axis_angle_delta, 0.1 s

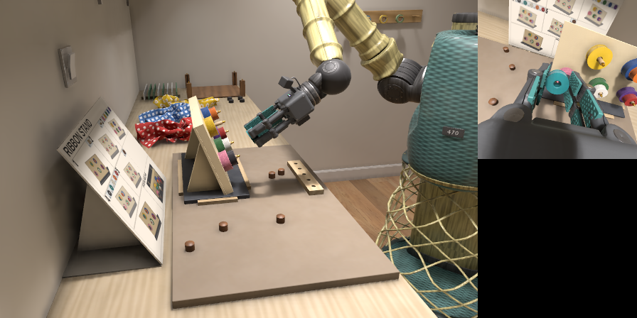R 764 -328 969, 64 -52 -56, -63 -77 0, 37. Base. Camera 1474 235 1262, -70 -61 -37, -65 76 -2

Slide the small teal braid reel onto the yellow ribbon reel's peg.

position: -1.8 -4.4 1.4; rotation: -0.66 -0.75 -0.07 7.6; gripper: 0.0
base: 0.0 0.0 0.0
